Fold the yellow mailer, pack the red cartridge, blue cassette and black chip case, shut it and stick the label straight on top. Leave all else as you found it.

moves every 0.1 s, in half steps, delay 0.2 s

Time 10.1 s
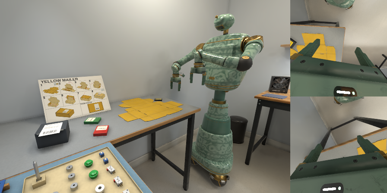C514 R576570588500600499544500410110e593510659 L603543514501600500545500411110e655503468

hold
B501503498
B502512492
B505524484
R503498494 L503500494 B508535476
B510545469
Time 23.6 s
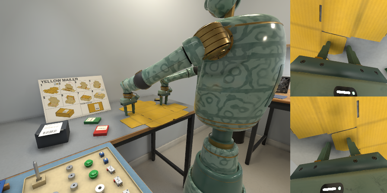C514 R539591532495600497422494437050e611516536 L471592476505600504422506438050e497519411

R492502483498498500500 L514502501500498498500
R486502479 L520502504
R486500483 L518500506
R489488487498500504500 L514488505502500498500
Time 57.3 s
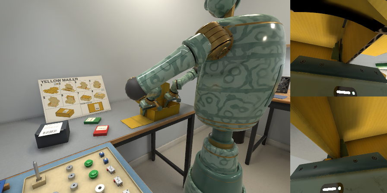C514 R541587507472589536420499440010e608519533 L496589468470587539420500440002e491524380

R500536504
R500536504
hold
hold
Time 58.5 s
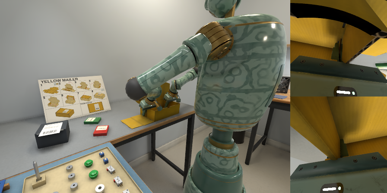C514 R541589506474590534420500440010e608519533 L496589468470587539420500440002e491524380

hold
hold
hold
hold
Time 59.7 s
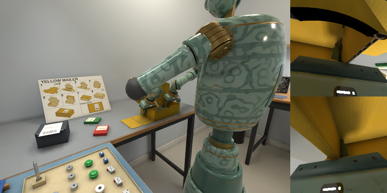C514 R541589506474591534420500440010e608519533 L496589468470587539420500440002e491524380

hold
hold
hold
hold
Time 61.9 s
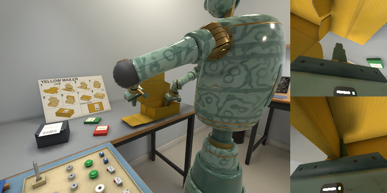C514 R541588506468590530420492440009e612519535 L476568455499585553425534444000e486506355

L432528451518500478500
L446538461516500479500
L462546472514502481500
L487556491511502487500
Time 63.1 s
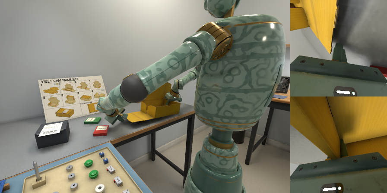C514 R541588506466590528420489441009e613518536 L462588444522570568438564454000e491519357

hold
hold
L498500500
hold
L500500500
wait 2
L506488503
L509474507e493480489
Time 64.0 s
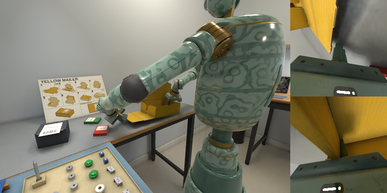C514 R541588506466590528420489441009e613518536 L462588444522570568438564454000e491519357

L511464507e491474487
L511458507
R498506500508500503500 L513456509498502500500
R498508500510500501500 L517456512498502502500
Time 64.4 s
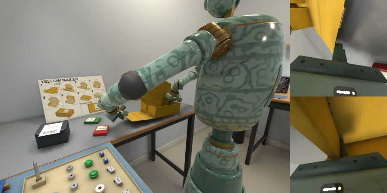C514 R541588506466590528420488441009e613518536 L463582445521570568438564454000e490514354

R498508500510500499500 L521458514496502502500
R498508500510500499500 L525462516496502502510
R498508500512500499500 L524466518496502504500
R498510500512500499500 L528474521493502507540
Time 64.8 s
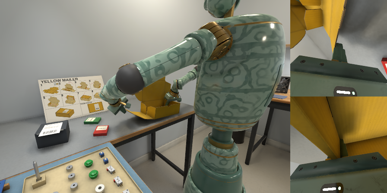C514 R541588506470590530420493440009e611519535 L467573448521572566437562453000e488509352

R498510500512500499500 L534486525489500515540
R500512502510500501500 L539494528484500521540
R500512502508500503500 L541496530483500527531
L541494532485498531509
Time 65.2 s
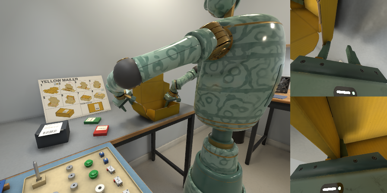C514 R541588506474591533420499440009e608519533 L474569453515578561432553449065e486506354

L545494534489496529500
L550494539492494525504
L552500541496496522500
L550508541498498516507
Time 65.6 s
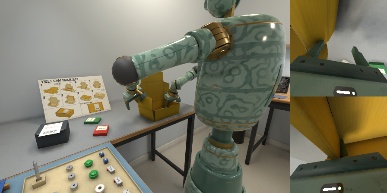C514 R541588506475591534420500440009e608519533 L484567460497585553424533444091e484507362

L552514539499498510500
L549520537497500508500
L538530528495500508500
L523540516495500508495e509522535
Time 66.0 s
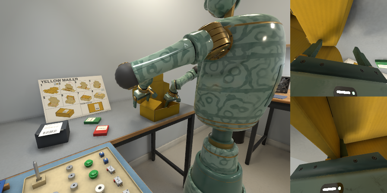C514 R541588506475591534420500440009e608519533 L494569469486585551422522441097e485513373

L509548507493500507500
L500548500493500507484
L493542493493500509500
L487534491491500511483
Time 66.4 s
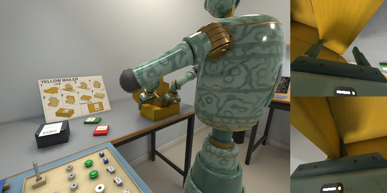C514 R541588506475591534420500440009e608519533 L499578472481586548421515441079e487518379

L487524491491500511500
L489512491491500507486
L489504491491500507500
L487500493491500507500
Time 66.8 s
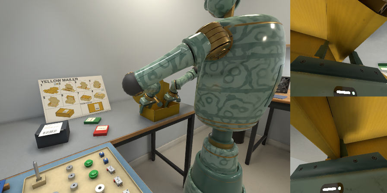C514 R541588506474591534420500440009e608519533 L497584470475587543420506440047e488520381

hold
L494500497498500502500
hold
L498500500500500502460
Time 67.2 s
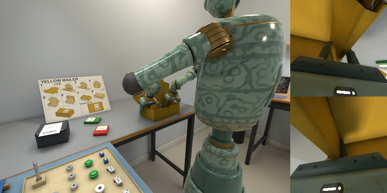C514 R541588506474591534420500440009e608519533 L495584469472588539420501440046e488519382

L498500500500500502460
L496500498500498502468
hold
R502512504508500505500 L504504502
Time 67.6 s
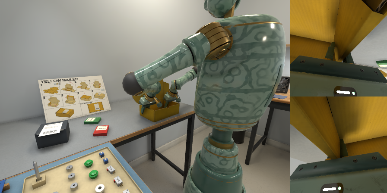C514 R541588506474591533420499440009e608519533 L495584469471587539420501440015e488519381

hold
hold
L504504502500502498500
hold
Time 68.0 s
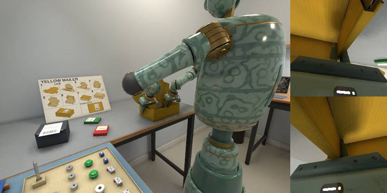C514 R541588506474591533420500440009e608519533 L494584469470587538420499439009e488519382

hold
L502516502498502498509
L502528502496502496500
L502536500494502495509
L500532500496502496500
L500526502
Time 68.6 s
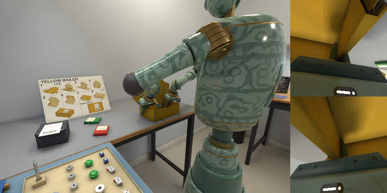C514 R541588506474591533420499440009e608519533 L494587469472589537420500440010e489520382

L500526502
L500530502
L500536502
hold
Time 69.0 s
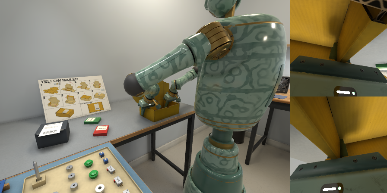C514 R541588506474591533420499440009e608519533 L495589468473590535420500440010e489521383

hold
hold
L498532504
R500510504508500503521 L498530504506500503520
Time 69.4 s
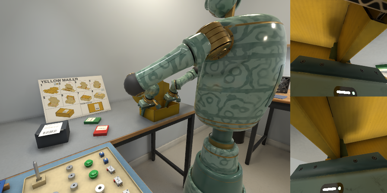C514 R541588506474591533420499440009e608519533 L495589468474590534420500440010e489521384

R500502504 L498514502
R498492500508500505522 L500494500504502502517
R501472494 L502470496502500502500e491482493
R507448489506500505504 L507446493498500498505
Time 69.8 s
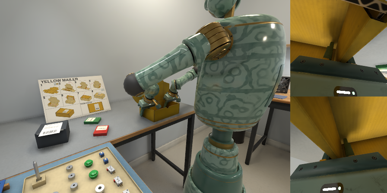C514 R541588506474590535420500440033e608519533 L495589468475591533420500440032e489520383

R514422483504498502500e492464515 L513422485493500493500
R516408479502498500503 L516408481489498491503
R514418481 L512418483487498491500
R510438485500500500500 L509438487489500493500
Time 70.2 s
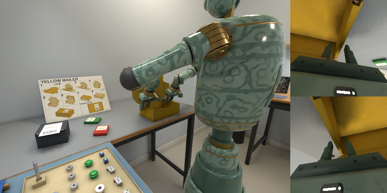C514 R543575503472589536420500439040e607515535 L497576466477593530420500440040e486514383

R507466493 L507466493
L502488498
hold
hold
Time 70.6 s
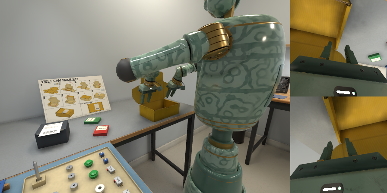C514 R545564500472589536421500439040e605508537 L498565464481595524421500439040e483506384

L483494484500504498504
L463486464498510498512
L445480446498514498500
L432478435498518498507
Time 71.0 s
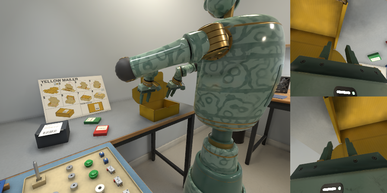C514 R545564501472589536421500439040e605508537 L494563460483595524419500442052e482505378

L426484435498520496500
L426492439499520492511
L425510443497522486500
L423526446498524484510
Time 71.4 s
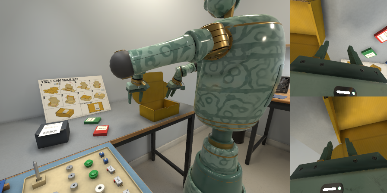C514 R545564500472589536421500439040e605508537 L478560446490596526411503454070e482500361

L420538450498526484500
L421544448497524488507
L423546448500522498500
L425546445501520508507
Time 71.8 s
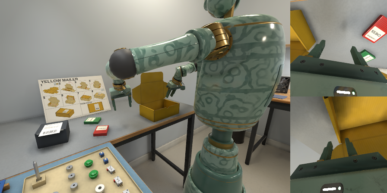C514 R545564501472589536421500439040e605508537 L461567434506597524405514471087e484501356

L423546440500520516500
L425544441502518518504
L437538450502516516500
L453528463501512514500
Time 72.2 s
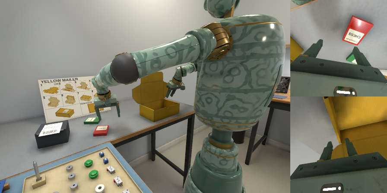C514 R545564500472589536421500439040e605508537 L444577422502597525401506485098e485504353

L476514482
L495504493500502504500
hold
hold
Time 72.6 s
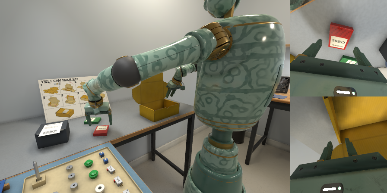C514 R545564501472589536421500439040e605508537 L438581416498597525400500491098e486506353

hold
hold
L502518498500498500496e500500504
L502536498500496500500
L502540498500496500496
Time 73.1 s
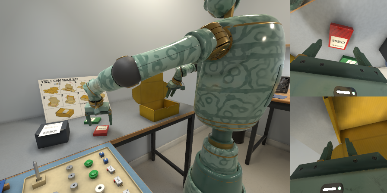C514 R545564501472589536421500439040e605508537 L438582416497597525400500490098e486506353

L502536500
L500520500
L502506500
hold
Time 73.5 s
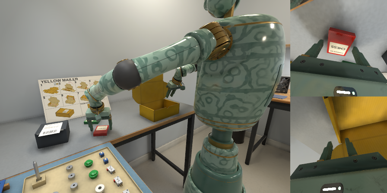C514 R545564501472589536421500439040e605508537 L438590416497597525401500488090e487509355

L500498498500500500496
hold
L500498500500500500496
hold
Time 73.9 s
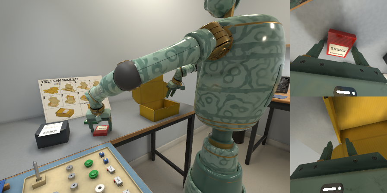C514 R545564501472589536421500439040e605508537 L438590416497597525401500488086e487509355

L502500500500500500496
hold
L500500500500500500496
hold
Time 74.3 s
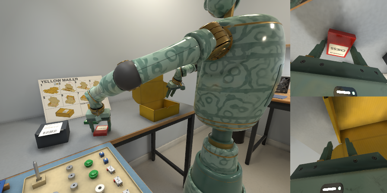C514 R545564501472589536421500439040e605508537 L438590416497597525401500488078e487509355

L500498500500500500496
hold
L502498500500500500496
hold
